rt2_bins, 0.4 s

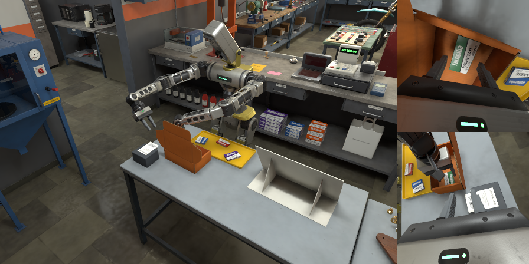R 599 -192 1002, -1 70 -72, 100 2 0, 34. L 515 -36 855, 0 0 -100, -99 -11 0, 71. Base. Camera 1460 919 1883, -63 -54 -56, -64 77 -3

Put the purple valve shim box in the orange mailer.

0 128 128 128 128 128 128 176 118 142 182 128 128 175 91 128 128 128
